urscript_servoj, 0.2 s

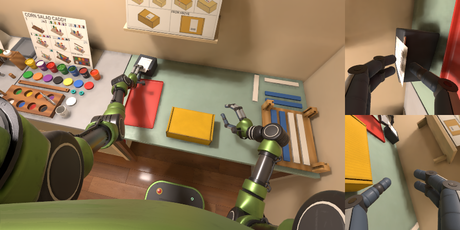R joints 17 -8 109 43 -93 -40, 527 -157 187, 73 66 -21, 42 -18 89, 40, tips 0 -29 145, 12 28 146, -12 28 146. L joints 19 28 45 24 -40 -39, 779 369 78, 97 -10 -21, -21 2 -98, 22, tips 0 20 145, 12 -19 146, -12 -19 146. Torso joints 755. Base. Camera 97 14 891, 45 10 -89, 21 -98 0
servoj([0.2972, -0.1457, 1.9077, 0.7439, -1.6204, -0.7002]) # right
rq_move(175) # right
set_thumb([0.000, -0.029, 0.145]) # right
set_index([0.012, 0.028, 0.146]) # right
set_middle([-0.012, 0.028, 0.146]) # right
servoj([0.3312, 0.4800, 0.7926, 0.4198, -0.6992, -0.6821]) # left
rq_move(210) # left
set_thumb([0.000, 0.020, 0.145]) # left
set_index([0.012, -0.019, 0.146]) # left
set_middle([-0.012, -0.019, 0.146]) # left
set_torso([0.755])
set_base([0.000, 0.000, 0.0000])

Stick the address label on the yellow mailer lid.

rq_move(174) # right
set_thumb([0.000, -0.030, 0.145]) # right
set_index([0.012, 0.027, 0.147]) # right
servoj([0.3305, 0.4802, 0.7918, 0.4170, -0.6998, -0.6797]) # left
rq_move(222) # left
set_thumb([0.000, 0.015, 0.144]) # left
set_index([0.012, -0.015, 0.145]) # left
set_middle([-0.012, -0.015, 0.145]) # left
